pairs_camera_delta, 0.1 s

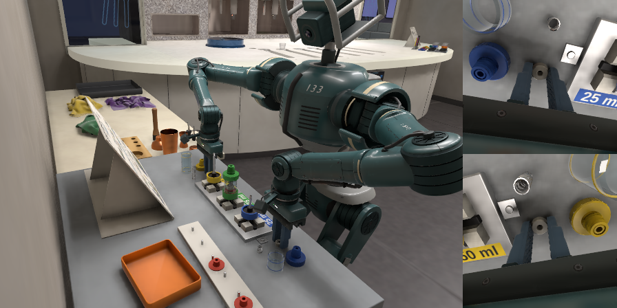R -77 63 1167, -3 91 41, -49 -37 79, 21. L 123 216 835, -3 91 41, -48 -37 80, 21. Base. Camera 548, 3 -91 -41

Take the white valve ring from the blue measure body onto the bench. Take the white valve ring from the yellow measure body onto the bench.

R: position x=+0 y=+0 z=+0 grip=+15 | L: position x=+0 y=+0 z=+0 rotation rx=+0.0 ry=+0.0 rz=+0.1 grip=+14 | base forward=+0 left=+0 turn_left=+0.0
